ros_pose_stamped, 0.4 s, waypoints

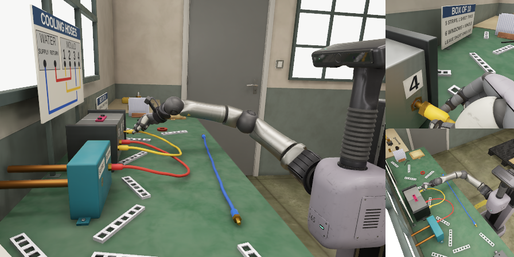R 644 -454 928, 70 13 -70, 18 -98 0, 5, tips 14 26 104, 13 48 105, 6 38 53, -9 36 47. Base. Camera 565 587 1184, -14 -96 -23, -99 14 4
pose: {position: {x: 0.6437, y: -0.4540, z: 0.9275}, orientation: {x: -0.918, y: -0.084, z: -0.387, w: 0.033}}
gripper: {position: 0.0050}
thumb: {thumb_x: 0.0140, thumb_y: 0.0257, thumb_z: 0.1038}
index: {index_x: 0.0134, index_y: 0.0484, index_z: 0.1049}
middle: {middle_x: 0.0058, middle_y: 0.0382, middle_z: 0.0525}
ring: {ring_x: -0.0088, ring_y: 0.0360, ring_z: 0.0467}
base: {forward: 0.0000, left: 0.0000, turn_left: 0.000}

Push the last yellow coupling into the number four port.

pose: {position: {x: 0.6476, y: -0.4541, z: 0.9278}, orientation: {x: -0.918, y: -0.084, z: -0.387, w: 0.033}}
gripper: {position: 0.0000}
thumb: {thumb_x: 0.0185, thumb_y: 0.0557, thumb_z: 0.0891}
index: {index_x: 0.0203, index_y: 0.0190, index_z: 0.0875}
middle: {middle_x: 0.0058, middle_y: 0.0383, middle_z: 0.0531}
ring: {ring_x: -0.0088, ring_y: 0.0360, ring_z: 0.0473}
